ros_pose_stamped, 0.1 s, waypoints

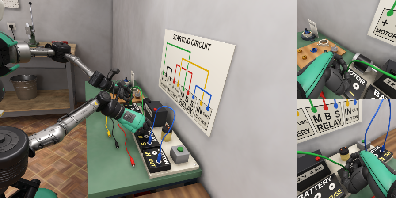R 667 -51 61, 49 48 -73, 71 -70 2, 0, tips 20 37 106, 21 55 108, 7 43 69, -10 40 61, -21 40 55. L 644 186 63, 61 -32 -73, -47 -88 -1, 0, tips 19 -36 105, 20 -55 107, 7 -44 68, -10 -40 60, -20 -39 54. Base. Camera 507 -683 482, 23 88 -41, 97 -21 9
right_pose: {position: {x: 0.6673, y: -0.0515, z: 0.0613}, orientation: {x: -0.855, y: -0.362, z: -0.344, w: 0.136}}
right_gripper: {position: 0.0000}
right_thumb: {thumb_x: 0.0197, thumb_y: 0.0369, thumb_z: 0.1056}
right_index: {index_x: 0.0209, index_y: 0.0550, index_z: 0.1077}
right_middle: {middle_x: 0.0067, middle_y: 0.0434, middle_z: 0.0688}
right_ring: {ring_x: -0.0096, ring_y: 0.0402, ring_z: 0.0611}
right_little: {little_x: -0.0208, little_y: 0.0399, little_z: 0.0553}
left_pose: {position: {x: 0.6436, y: 0.1862, z: 0.0628}, orientation: {x: 0.901, y: -0.226, z: 0.360, w: 0.086}}
left_gripper: {position: 0.0000}
left_thumb: {thumb_x: 0.0191, thumb_y: -0.0361, thumb_z: 0.1055}
left_index: {index_x: 0.0198, index_y: -0.0547, index_z: 0.1072}
left_middle: {middle_x: 0.0067, middle_y: -0.0437, middle_z: 0.0678}
left_ring: {ring_x: -0.0096, ring_y: -0.0404, ring_z: 0.0605}
left_little: {little_x: -0.0205, little_y: -0.0391, little_z: 0.0544}
base: {forward: 0.0000, left: 0.0000, turn_left: 0.000}

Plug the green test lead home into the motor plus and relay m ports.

right_pose: {position: {x: 0.6688, y: -0.0503, z: 0.0455}, orientation: {x: -0.859, y: -0.363, z: -0.335, w: 0.136}}
right_gripper: {position: 0.0004}
right_thumb: {thumb_x: 0.0186, thumb_y: 0.0449, thumb_z: 0.1026}
right_index: {index_x: 0.0208, index_y: 0.0454, index_z: 0.1032}
right_middle: {middle_x: 0.0067, middle_y: 0.0434, middle_z: 0.0650}
right_ring: {ring_x: -0.0096, ring_y: 0.0411, ring_z: 0.0575}
right_little: {little_x: -0.0210, little_y: 0.0405, little_z: 0.0527}
left_pose: {position: {x: 0.6443, y: 0.1842, z: 0.0463}, orientation: {x: 0.903, y: -0.227, z: 0.355, w: 0.087}}
left_gripper: {position: 0.0002}
left_thumb: {thumb_x: 0.0184, thumb_y: -0.0443, thumb_z: 0.1024}
left_index: {index_x: 0.0206, index_y: -0.0450, index_z: 0.1034}
left_middle: {middle_x: 0.0067, middle_y: -0.0437, middle_z: 0.0639}
left_ring: {ring_x: -0.0096, ring_y: -0.0414, ring_z: 0.0566}
left_little: {little_x: -0.0206, little_y: -0.0401, little_z: 0.0519}
base: {forward: 0.0000, left: -0.0007, turn_left: -0.001}
